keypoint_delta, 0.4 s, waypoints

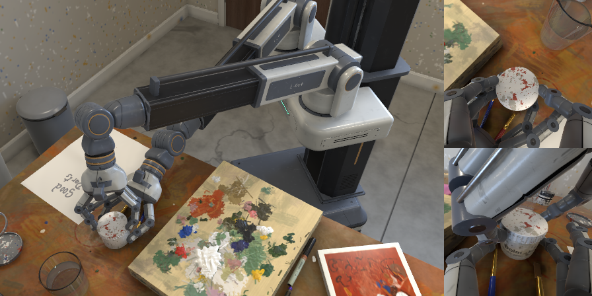R -242 812 489, -43 27 -86, -90 -21 38, 79, tips 0 -35 144, 12 84 141, -12 38 150. L -249 785 487, 4 91 -42, -100 1 -8, 58, tips 0 38 140, 12 -38 141, -12 -37 142. Camera 836, 0 74 67, 100 1 0

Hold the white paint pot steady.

R500500500486496505513503494t500514497i500500500m500481498 L500497500495500500506500501t500504505i500498505m500497505
